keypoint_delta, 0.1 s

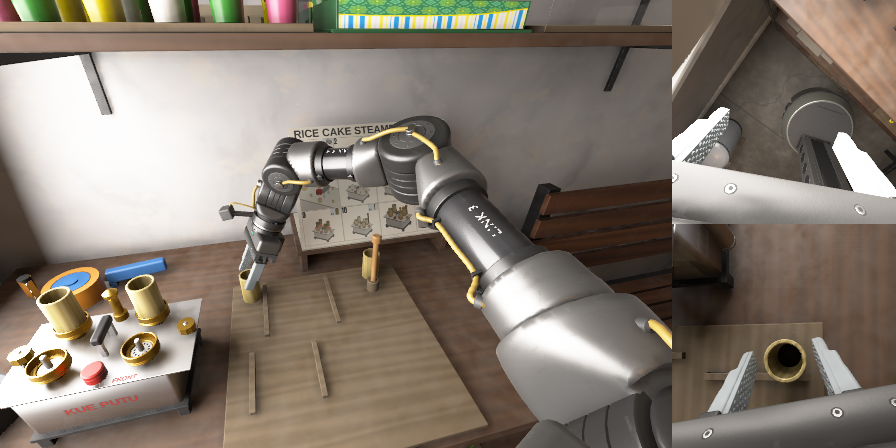R -197 461 531, -40 90 -18, -41 0 91, 58. L -502 260 -57, 0 100 0, 76 0 65, 110. Base. Head -34 32. Camera 541, 0 53 85, 100 0 0

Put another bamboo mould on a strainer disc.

R500513500 L500500500 B500500500
